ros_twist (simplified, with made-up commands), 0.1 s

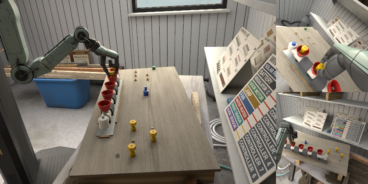R 496 23 853, 3 0 -100, 100 5 3, 11, tips 19 34 149, 21 76 150, 8 54 77, -13 51 69. Base. Camera 396 -1098 1264, 19 88 -44, 97 -24 -7

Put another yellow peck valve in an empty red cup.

twist: {linear: {x: 0.000, y: 0.000, z: 0.000}, angular: {x: 0.00, y: 0.00, z: 0.00}}
gripper: {position: 0.014}
thumb: {thumb_x: -0.052, thumb_y: 0.014, thumb_z: 0.000}
index: {index_x: 0.050, index_y: -0.011, index_z: 0.000}
middle: {middle_x: 0.000, middle_y: 0.000, middle_z: 0.009}
ring: {ring_x: 0.000, ring_y: 0.001, ring_z: 0.010}
cmd_vel: {linear: {x: 0.000, y: 0.000}, angular: {z: 0.00}}
